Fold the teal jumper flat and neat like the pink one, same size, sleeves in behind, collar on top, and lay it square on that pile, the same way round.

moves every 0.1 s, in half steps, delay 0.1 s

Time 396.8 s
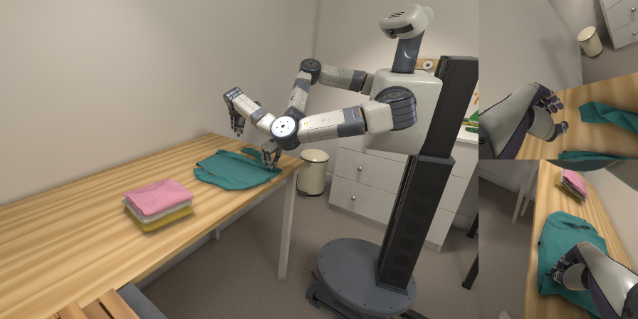C525 R538623507505600502408505461000t514546624i522553626m503550626r488547622l472549610e585537586 L504605566495600503477501403025t515473624i521434625m504433625r488433621l472431609e544574478

L504500502
L500500500
hold
Rt505531483i498479490
Rt503520490i498489495m501495496r499505501l499505500
R500498500t501497499i500502498m500509500r500510500l500510500
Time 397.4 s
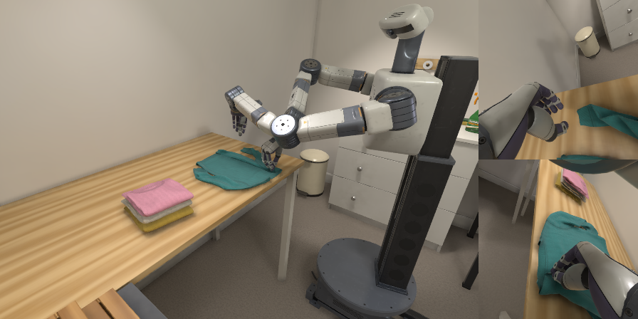C525 R538623507505600502408505461000t514547623i521554626m503550626r488547622l472549610e585537586 L505605566495600501477500403025t515473624i521434625m504433625r488433621l472431609e544574478

R500496500t501482501i500512499m501513499r499522502l499517500
R500496500t501478501i500513499m501512499r500516501l500515500
R500494500t501480501i500511499m501511499r500510499l501508500
R500490500t500492500i500504500m500506500l501505499
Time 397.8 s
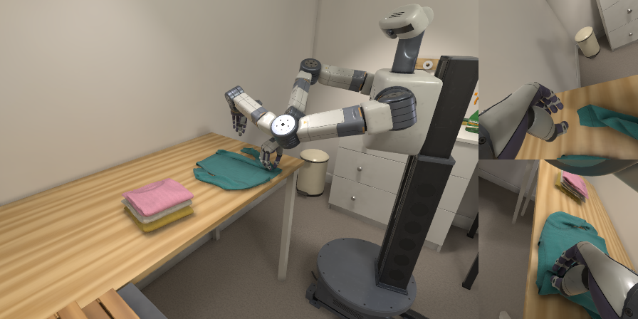C525 R538623507505600502408505461020t515530624i521566625m504563625r487567623l471567610e585536586 L505605566495600502477500403025t515473624i521434625m504433625r488433621l472431609e544574478

R500486500t500499500
R500486500
R500492500l500501500
hold
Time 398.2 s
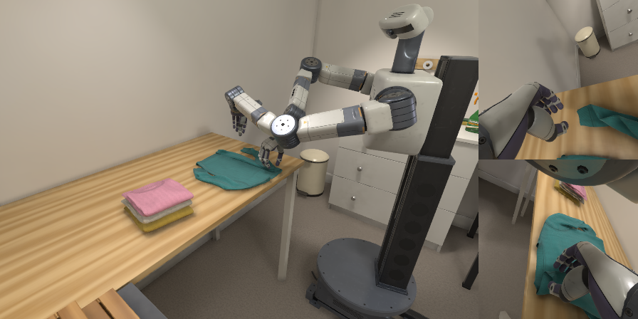C525 R538620507505600502408505461027t515526624i521568625m504568625r487568621l472570609e586534586 L505605566495600502477500403025t515473624i521434625m504433625r488433621l472431609e544574478

hold
R500496500t500495500i500505500m500505500r500505500l500505500 L489500495t500502500i500497500m500498500r500497500l500497500
R500490500 L476502489501500502500
R499484503 L465502483505500504500t500502500
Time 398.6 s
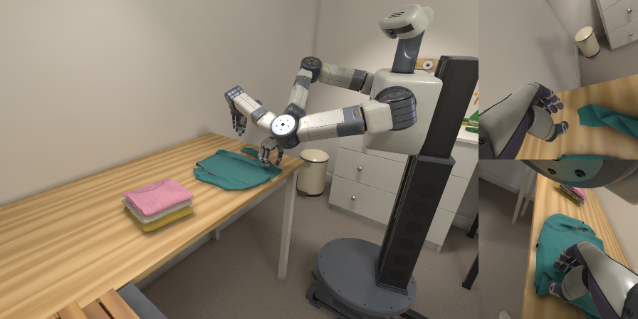C525 R538619507505600502408505461031t515524624i521570625m504570625r487571621l472573609e586534586 L503605565495600502477500403027t515474624i521432625m504432625r488431621l472430609e544574478

R501480504i500501500m500501500 L458504477507502503500
R500478507500502500500 L452506474507502503500
R501478512500504500500 L448506472506502506500
R502476525499508503500 L445506472504502507500
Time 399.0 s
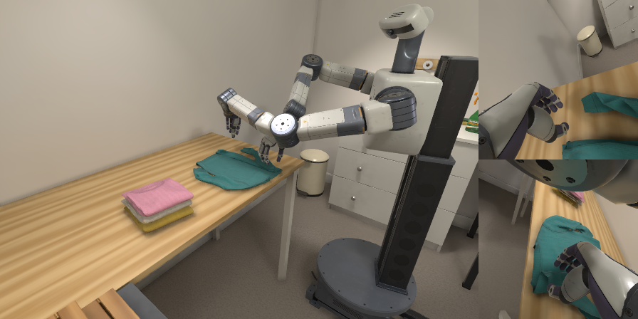C525 R538615508505600502408505462036t515521624i521572625m504573625r487573621l472575609e587531588 L494606561492600506476504403030t515475624i521431625m504431625r488430622l472429609e543572477

R502478539498512504500 L448508472502502506500
R503480551498514504500 L455512475501502504500
R501484557498514504500 L460510479501502504500
R501488552499512503500 L466510482501502504500
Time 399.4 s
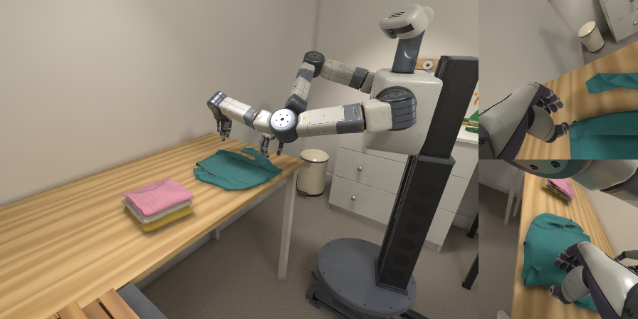C525 R538610517502600500404502471036t515521624i521572625m504573625r487573621l472575609e592528596 L483608555489599508474505404030t515475624i521431625m504431625r488430622l472429609e543567480

R502492542499508503500 L474506486
R501494523 L487504492
hold
hold
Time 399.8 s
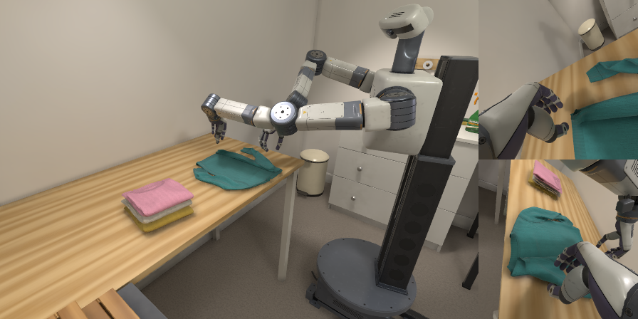C525 R538609525500600500403500475036t515521624i521572625m504573625r487573621l472575609e595527601 L479609552487599508473505404030t515475624i521431625m504431625r488430622l472429609e543564482

hold
hold
hold
hold
Le496492493
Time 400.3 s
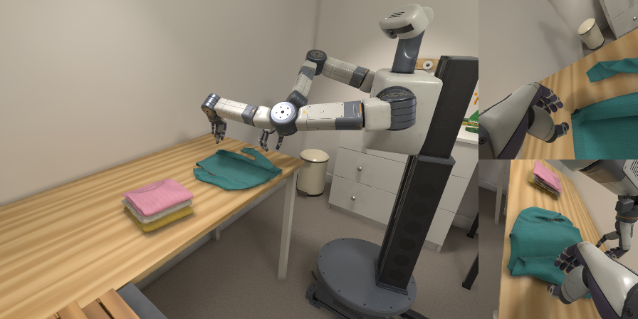C525 R538609524500600500403500475036t515521624i521572625m504573625r487573621l472575609e595527600 L479609552487599508473505404030t515475624i521431625m504431625r488430622l472429609e543564482

hold
Le493484490
hold
Le494484494
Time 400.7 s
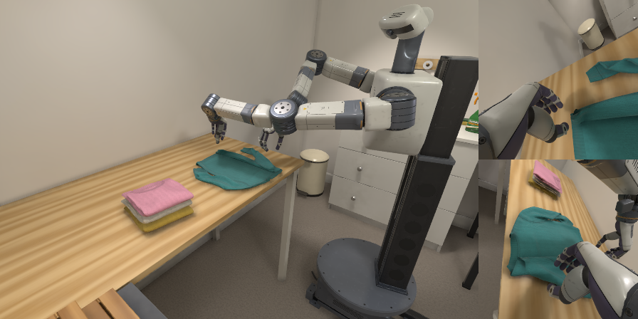C525 R538609524500600500403500475036t515521624i521572625m504573625r487573621l472575609e595527600 L479609552487599508473504404030t515475624i521431625m504431625r488430622l472429609e542561481

hold
Le496482493
hold
Le498482497
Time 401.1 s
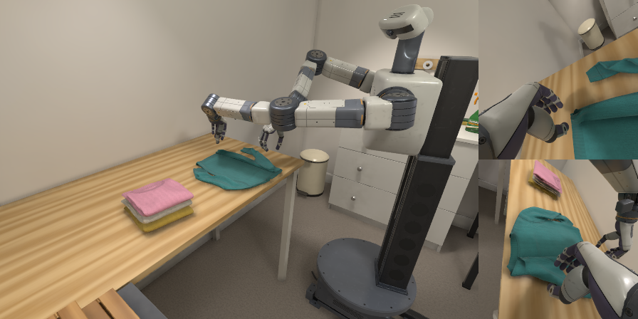C525 R538609524500600500403500475036t515521624i521572625m504573625r487573621l472575609e595527600 L479609552487599508473504404030t515475624i521431625m504431625r488430622l472429609e541558479

L501502502500502500500
Le502482503
hold
Le500484500
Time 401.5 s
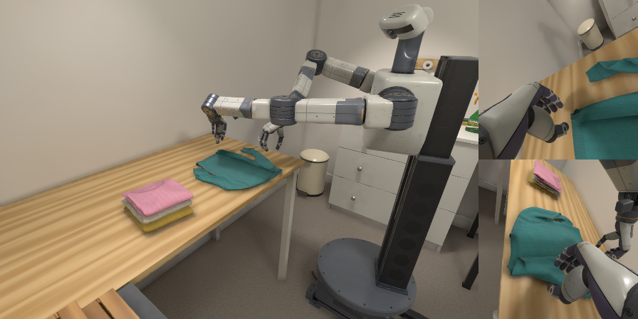C525 R538609524500600500403500475036t515521624i521572625m504573625r487573621l472575609e595527600 L479609552487599508473504404030t515475624i521431625m504431625r488430622l472429609e541555480

Le502482503
R500500500 L500500500
R498500504 L500500500e502486506
R492502510500498500500 L497500499499500498500
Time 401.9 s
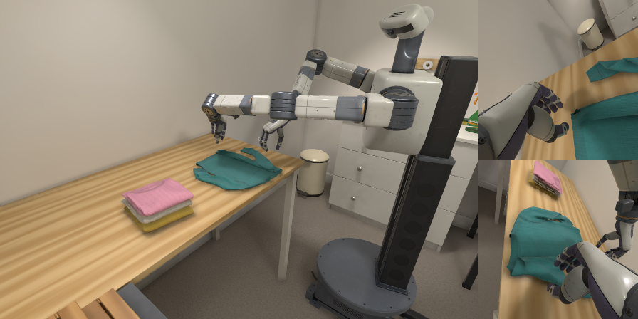C525 R538609525500600500403500475036t515521624i521572625m504573625r487573621l472575609e595527600 L479610552487599508473505404030t515475624i521431625m504431625r488430622l472429609e541552481

R484498520500494500500 L494494499496500498500
R482498524500494500500 L500498500496502498500
R486500522501494502500 L502498499496502498500
R492500510 L501498497497500499500
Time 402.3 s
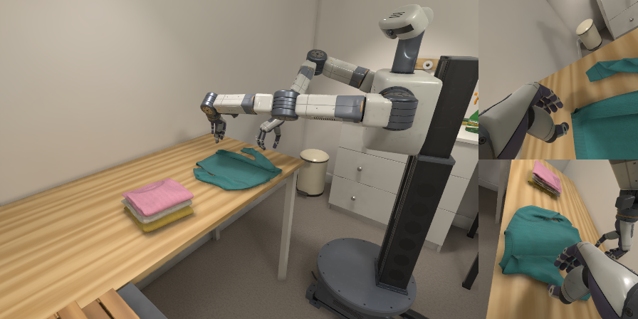C525 R535609529500600500404500471036t515521624i521572625m504573625r487573621l472575609e596527603 L478609552488599506472503404030t515475624i521431625m504431625r488430622l472429609e544554488

hold
hold
hold
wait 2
R500506500e501502497 L500506500e501508502
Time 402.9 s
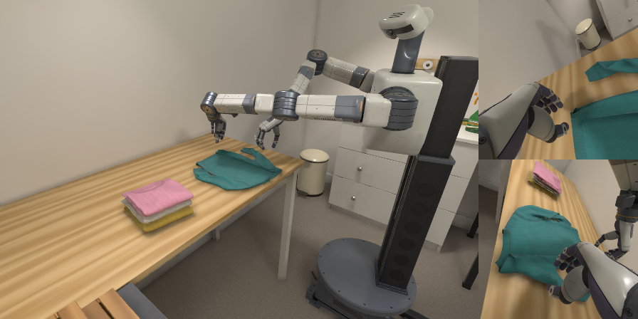C525 R535609529499600500404500470036t515521624i521572625m504573625r487573621l472575609e596527603 L478609552488599505472502404030t515475624i521431625m504431625r488430622l472429609e544554489

R500522500e501516497 L500522500e501522502
R500538500e500534500 L501538502e501538502
R498546501e500546500 L498546501e501546502
R498546501e501546502 L498546501e501546502
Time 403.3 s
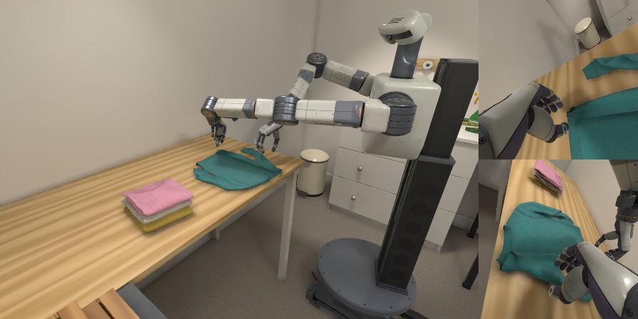C525 R535616529500600500404500470036t515521624i521572625m504573625r487573621l472575609e596534603 L478616552488599505472502404030t515475624i521431625m504431625r488430622l472429609e545562489

R500536500e501540502 L500538500e500540500
R502522499 L500522500e499524498
hold
hold
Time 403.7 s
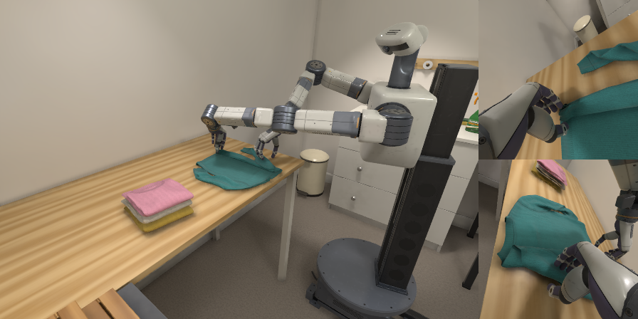C525 R535621529500600500404500470036t515521624i521572625m504573625r487573621l472575609e596540603 L478621552488599505472502404030t515475624i521431625m504431625r488430622l472429609e544567489

L502500499
hold
hold
R500506500
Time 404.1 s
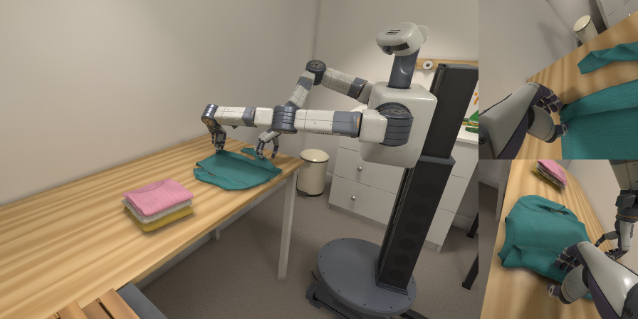C525 R535621529500600500404500470036t515521624i521572625m504573625r487573621l472575609e596539603 L478621552488599505472502404030t515475624i521431625m504431625r488430622l472429609e544567489

R500518500
R500526500
R498526501
R498522501
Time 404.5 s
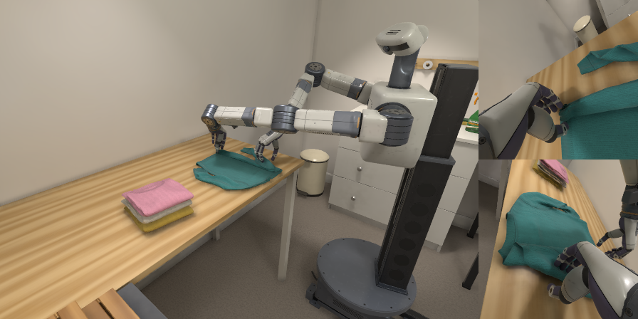C525 R534626529500600500404500470036t515521624i521572625m504573625r487573621l472575609e595543603 L478621552488599505472502404030t515475624i521431625m504431625r488430622l472429609e544566488

R500516500
R502512499
hold
hold
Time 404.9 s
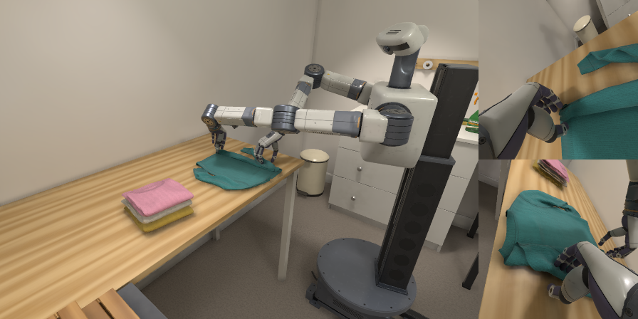C525 R534627529498600500404499470035t515521624i521572625m504572625r487573621l472575609e595544603 L479621552488599505472502404030t515475624i521431625m504431625r488430622l472429609e544566488

R503508501m500501501
Ri501501501
hold
Rm500501501
R502508499
Rm500501501
Rt500504500i500495500m500495500r500495500l500494500
hold
R503506501t500504500i500494500m500495500r500495500l500494500
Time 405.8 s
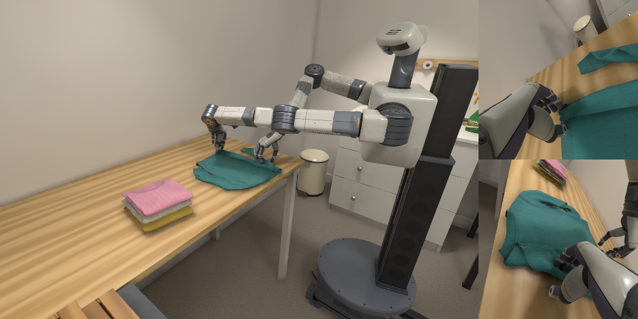C525 R534627529498600500404498471032t515523624i521570626m504570625r487570621l472572609e595544603 L478621552488599505472502404030t515475624i521431625m504431625r488430622l472429609e544566488

R503506501t500503500i500494500m500496500r500495500l500495500
Rt500503501i500494500m500496501r500495500l500495500
Rt500503500i500494499m500496500r500495500l501495500
Rt500504500i500494499m500496500r500495500l501495500
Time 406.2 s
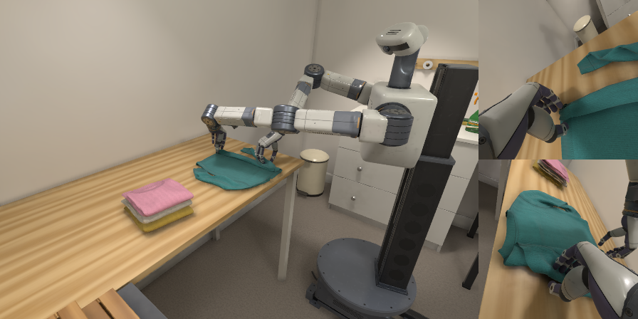C525 R534627529499600500404499470022t515527625i521563626m504564625r487564621l472565609e595544603 L478621552488599505472502404030t515475624i521431625m504431625r488430622l472429609e544566488

Rt500505500i500494500m500496500r500495500l500495500
Rm500496500r500495500l500496500
Rt500505500i500495500m500497501r500495500l500496500
Rt500505500i500494500m500496501r500495500l500495500
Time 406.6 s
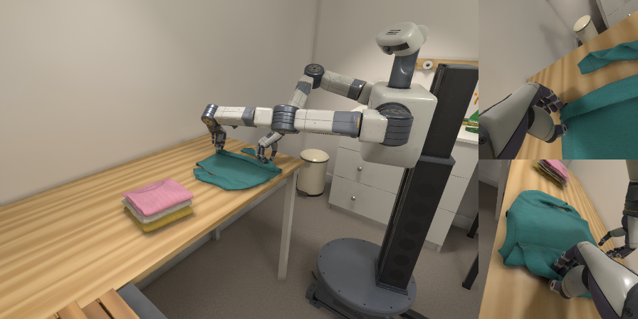C525 R534627529499600500404499470011t515532625i521557626m504559625r487558622l472559609e595544603 L478621552488599505472502404030t515475624i521431625m504431625r488430622l472429609e544566488

Rt500505500i500494500m500496501r501495500l500495500
Rt500505500i500493499m500496500r501495500l500495500
R503508501t500506500i500493498m500495500r500495500l500495500
Rt500507499m500495500r500495500l500495500
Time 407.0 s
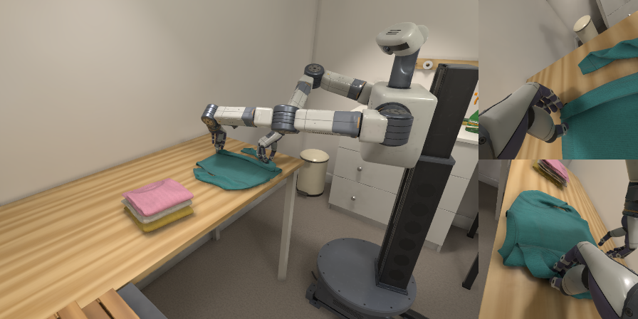C525 R534627529499600500404499470002t515536625i521552626m504554625r488552622l472553609e595544603 L478621552488599505472502404030t515475624i521431625m504431625r488430622l472429609e544566488

Rt500504499i500498499m500495500r500496500
Rt500511497i499495498m500499499
Rt502524491i498487495m500496497
R501506502t504536483i498481491m501493495
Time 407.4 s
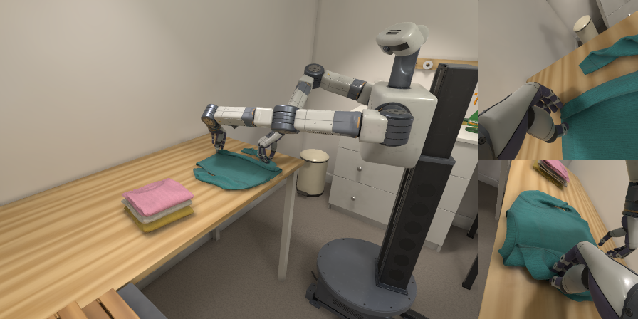C525 R534627529499600500404499470000t515537625i521552626m504551625r488548622l472549609e595544603 L478621552488599505472502404030t515475624i521431625m504431625r488430622l472429609e544566488

R501506502t504539480i498478490m501491495
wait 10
R501508502
hold
R501506502
hold
Ri498477489
hold
hold
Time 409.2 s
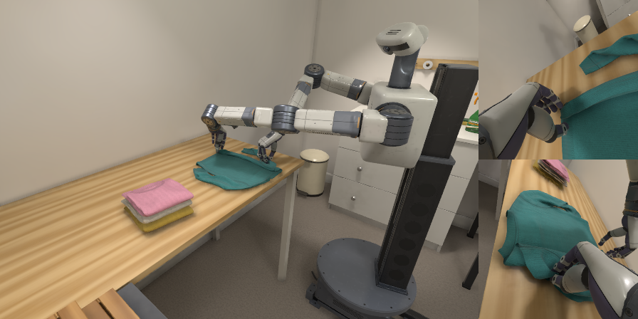C525 R534627529499600500404499470000t515539625i521552626m504552625r488547622l472549609e595544603 L478621552488599505472502404030t515475624i521431625m504431625r488430622l472429609e544566488

Le505506511
hold
L501504502
hold
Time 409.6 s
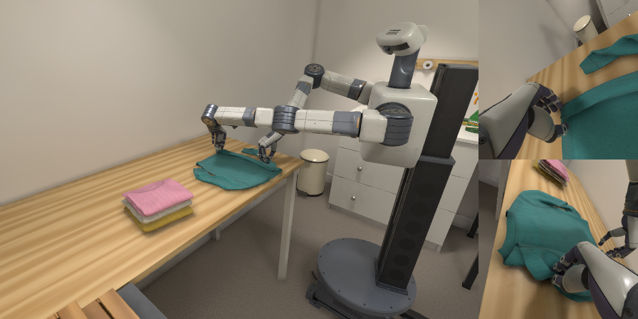C525 R534627529499600500404499470000t515539625i522552626m504552625r488547622l472549609e595544603 L479621552488599505472502404030t515475624i521431625m504431625r488430622l472429609e544567489

hold
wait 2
Lt500495500i500505500m500504500r500505500l500505500
hold
Lt500495500i500505500m500504500r500505500l500505500
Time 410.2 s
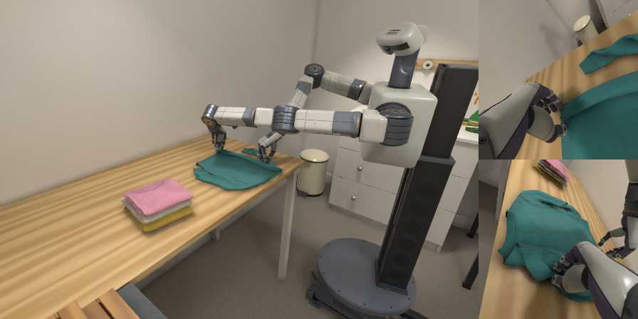C525 R534627529499600500404499470000t515539625i522552626m504552625r488547622l472549609e595544603 L479621552488599505472502404025t515473624i521433625m504433625r488432622l472431609e544567489

Lt500496500i500505500m500504500r500505500l500505500
L500502500t500496500i500505500m500504500r500505500l500505500
Lt500496500i500505500m500504500r500505500l500505500
Lt500496500i500506500m500505500r500505500l500505500
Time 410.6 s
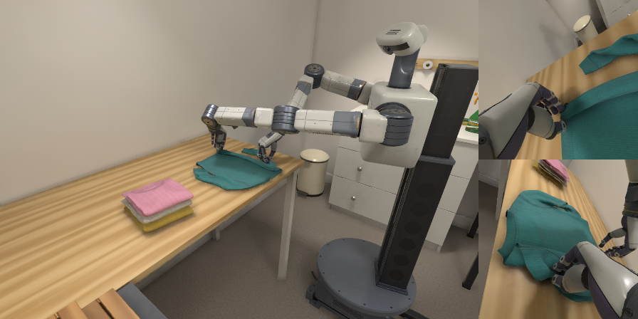C525 R534627529499600500404499470000t515539625i522552626m504552625r488547622l472549609e595544603 L479621552488599505472502404014t515468624i521439626m504438625r488439622l472437609e544567488

Lt500496500i500506500m500504500r500505500l500505500
Lt500496500i500506500m500505500r500505500l500505500
Lt500496500i500506500m500505500r500505500l500505500
Lt500495500i500506499m500505500r500505500l501505500
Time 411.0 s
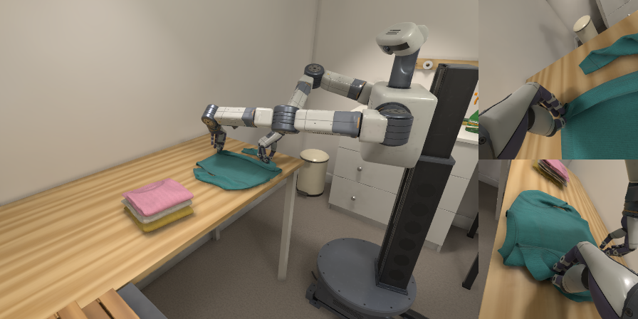C525 R534627529499600500404499470000t515539625i522552626m504552625r488547622l472549609e595544603 L479621552488599505472502404003t515463624i521446626m504444625r488445622l472444609e544567488

Lt500495500i500507498m500505500r500505500l501505500
Lt500495500m500505500r500505500l500505500
Lt500494500m500505500r500504500
Lt500493499m500504500l500502500
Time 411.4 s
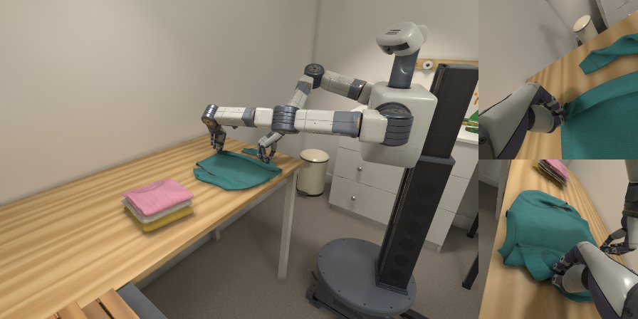C525 R534627529499600500404499470000t515539625i522552626m504552625r488547622l472549609e595544603 L479621552488599505472502404000t515460625i522450625m504450625r487451622l472450609e544567488

Lt501491497m500502499
Lt502478491i498512496m501505497
Lt504467483i497518492m501508495
Lt505465481i497521490m501509495
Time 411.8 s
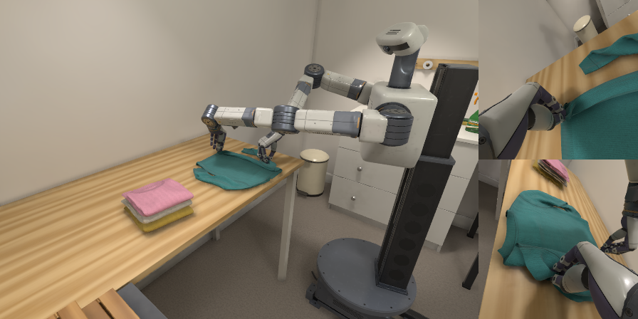C525 R534627529499600500404499470000t515539625i522552626m504552625r488547622l472549609e595544603 L479621552488599505472502404000t515455624i522449626m504452625r487453622l472451609e544567488

hold
Lm501510495
hold
hold
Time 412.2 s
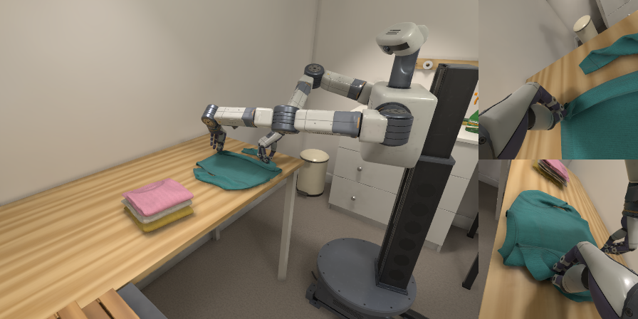C525 R534627529499600500404499470000t515539625i522552626m504552625r488547622l472549609e595544603 L479621552488599505472502404000t516454624i523449626m508452626r487453622l472451609e544567488

hold
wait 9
R504498502 L500498500
R508490504 L498496501e503500505
R511480505499500498500 L499494503e507504514
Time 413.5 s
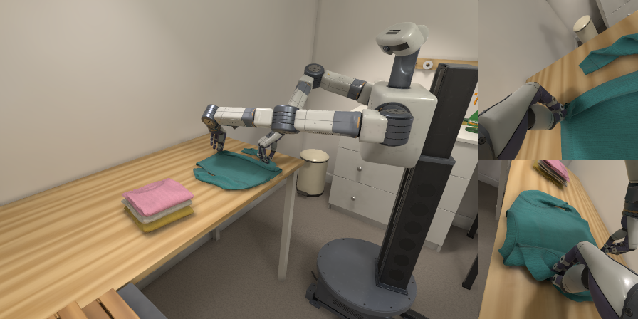C525 R535626529499600500404500470000t515540625i522552626m504552625r488547622l472549609e596543603 L478621552488599505472502404000t516454624i523449626m508452626r487453622l472451609e544566488

R514472507 L504494507501500497500
R517470511 L506490508
R518470512 L506492508
R520474513501500497500 L505492511498498501500e495486489
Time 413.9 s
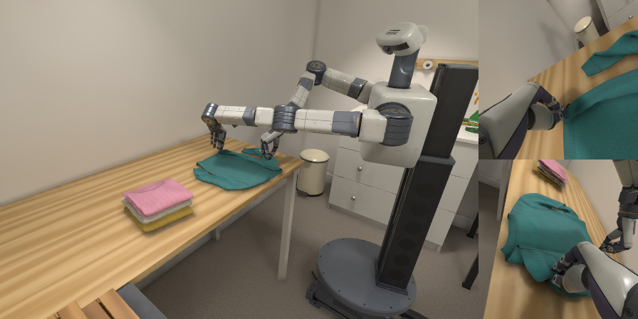C525 R538621531500600500404500470000t515540625i522552626m504552625r488547622l472549609e599539606 L479619553489599506472503404000t516454624i523449626m508452626r487453622l472451609e545567491

R523480516 L506494513e488480474
R525484517e514492510 L513494516497496499500e485482469
R527484518e524486522 L518494519499496498500
R528488520e525490524 L518492524500496500500
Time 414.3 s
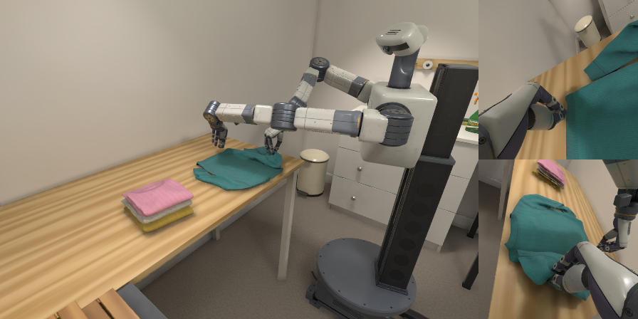C525 R543616535501600500404501471000t515540625i522552626m504552625r488547622l472549609e604535610 L481618556489599504475501403000t516454624i523449626m508452626r487453622l472451609e543563485

R526492521e524492522 L517496522498496501500t499502500i499501499m496497500r500496500l500498500
R521494517e520490516 L515496519498496501500t498503500l500496500e494496487
R516498513 L512498514t499499498i499503499m497498500r500497500
R509500506 L507498507t500494496i499506498m499500499
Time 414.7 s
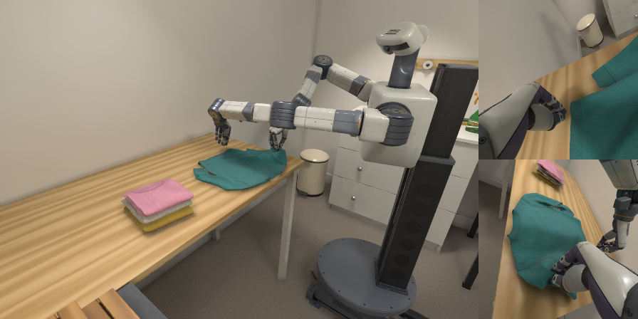C525 R548614539501600500404501470000t515540625i522552626m504552625r488547622l472549609e608534614 L485617561489599503477500403000t515456624i522447626m504450625r487449622l472449609e542562483

L504500502t500498499i499503499m499499500
hold
Li500502499
hold
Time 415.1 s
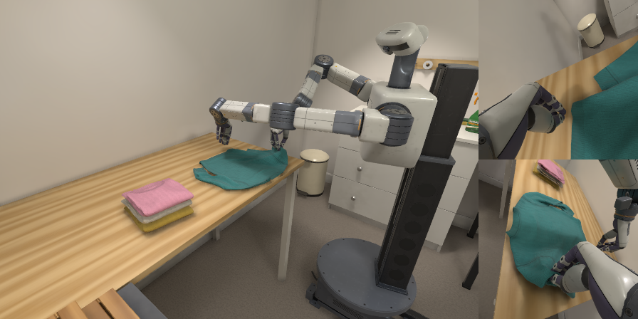C525 R549614539501600500404501470000t515540625i522552626m504552625r488547622l472549609e609534615 L485617561489599503477500403000t514456623i522447626m503450625r487449622l472447609e542562483

hold
R501500497 L498500497t500499499m501500500 B500500499
R498500494500498500500 L495500489500498500500 B500500496
R495500489 L492500481500496500500 B500500493
R495500484500496500500 L491500475500496500500 B500500490
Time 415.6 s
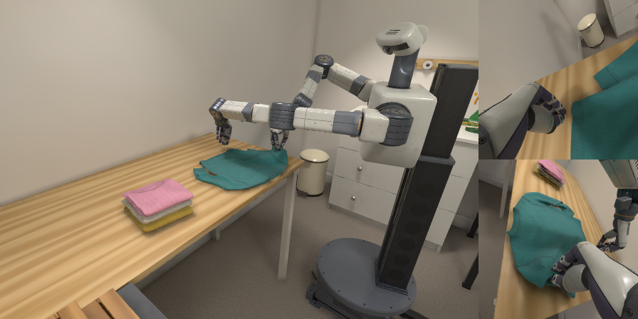C525 R549614539501600500404501471000t515540625i522552626m504552625r488547622l472549609e609534614 L485617561489599503478500403000t514456623i523448626m504450625r487449622l472447609e541561482

R494500480500494500500 L489500469500494500500 B500500487
R492500477500494500500 L488500464500494500500m500501500 B500500485
R490500473500494500500 L487500458500494500500 B500500483
R490500471500492500500 L484500453500492500500 B500500481
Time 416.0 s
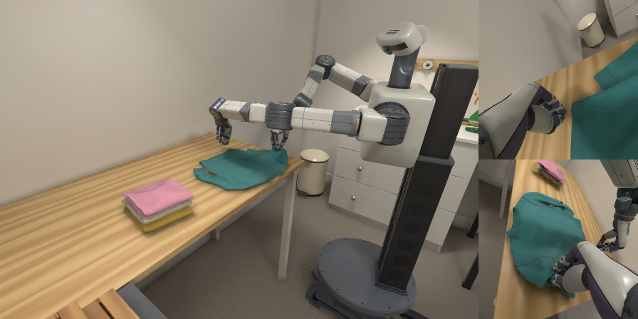C525 R549614539501600500404501471000t515540625i522552626m504552625r488547622l472549609e611534613 L485617561489599503477500403000t514456623i523448626m504450625r487449622l472447609e537560478

R489500469500492500500 L481500450500492500500 B500500480
R488500467500492500500 L483500449500492500500 B500500479
R488500464498490501500 L482500447500492500500e490488449 B500500478
R488500464498490501500 L480500444500490500500e492484445 B500500477
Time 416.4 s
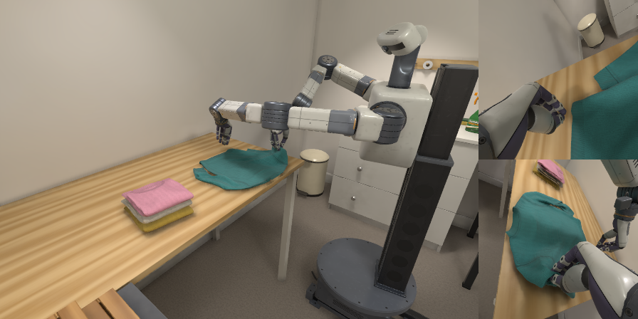C525 R549614539501600500405501470000t515540625i522552626m504552625r488547622l472549609e613534612 L485617561489599503477500403000t514456623i523448626m504450625r487449622l472447609e533558475

R487500466500492500500 L481498446500490500500 B500500477
R487500466500492500500 L484500446500492500500t500498500 B500500478
R488500467500492500500 L483500449500492500500 B500500479
R489500469500492500500 L481500450500492500500 B500500480
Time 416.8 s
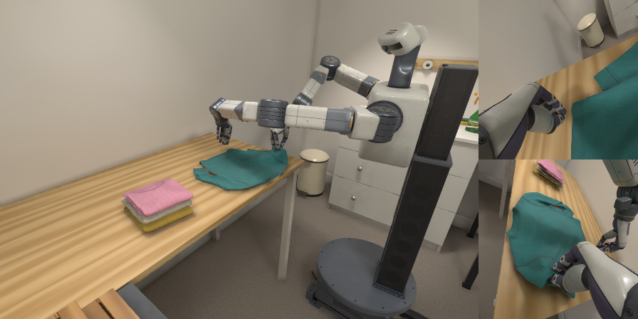C525 R549614539501600500404501471000t515540625i522552626m504552625r488547622l472549609e616535610 L486617561488599503477500403000t514456623i523448626m504450625r487449622l472447609e529557472

R491500472500492500500 L483500456500492500500 B500500481
R491500475500494500500 L486498461500492500500t500498499e497490463 B500500483
R492500477500494500500 L490500466500494500500e497490471 B500500486
R494500480500496500500 L490500471500496500500 B500500488
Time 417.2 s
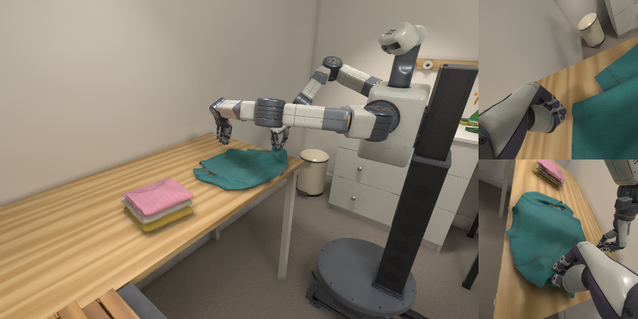C525 R549614540501600500404501471000t515540625i522552626m504552625r488547622l472549609e619535609 L486617562488599503478500403000t514456623i523448626m504450625r487449622l472447609e527555471

R496500486500496500500 L492500477 B500500490
R496498491 L493498483500498500500 B500500493
L496500491 B500500496
hold
